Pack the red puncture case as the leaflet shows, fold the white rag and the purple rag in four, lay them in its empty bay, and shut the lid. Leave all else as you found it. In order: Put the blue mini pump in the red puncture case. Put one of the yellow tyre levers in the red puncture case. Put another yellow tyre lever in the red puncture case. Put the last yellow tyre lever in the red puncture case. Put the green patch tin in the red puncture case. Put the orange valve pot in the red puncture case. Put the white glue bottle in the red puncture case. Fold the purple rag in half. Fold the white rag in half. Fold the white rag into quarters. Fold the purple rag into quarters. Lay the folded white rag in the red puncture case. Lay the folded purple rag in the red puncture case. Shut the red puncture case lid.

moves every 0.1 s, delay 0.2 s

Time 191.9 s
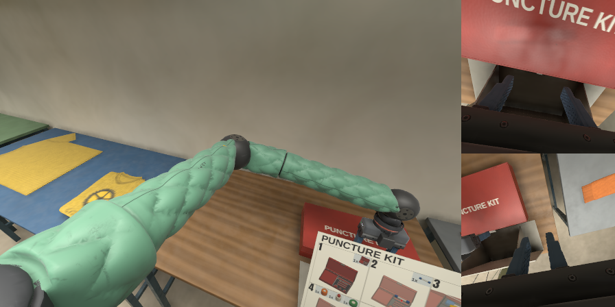C534 R681605311500600500592500461026e691552186 L617657327494599484593500464078e501583371

L501484506e502494500
L500493502e503498499
Le502499499
hold
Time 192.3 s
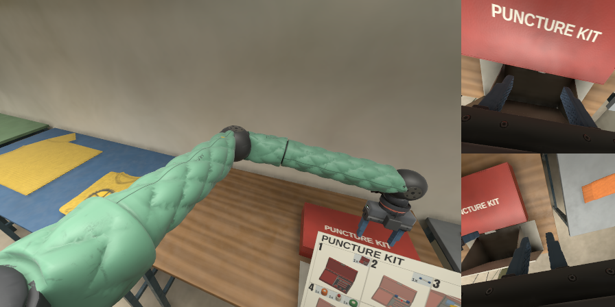C534 R681605311500600500592500461026e691552186 L619645332494599484593500464078e501576372

hold
hold
hold
hold
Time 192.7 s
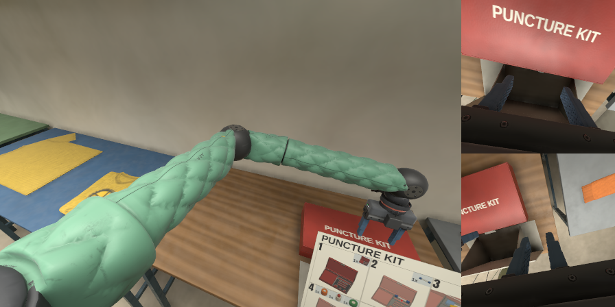C534 R681604311500600500592500461026e691552186 L619644333494599484593500464078e501576372

hold
hold
hold
hold
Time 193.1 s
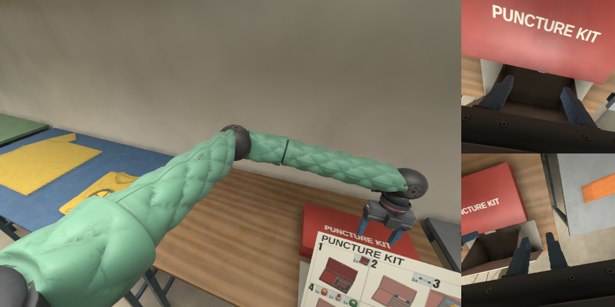C534 R681604311500600500592500461026e691552186 L619644333494599484593500464078e501576372

hold
hold
hold
hold
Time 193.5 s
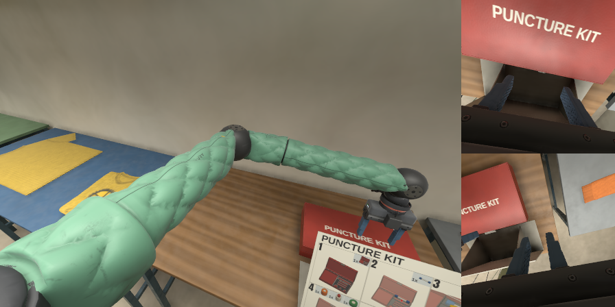C534 R681604311500600500592500461026e691552186 L619644333494599484593500464078e501576372

done
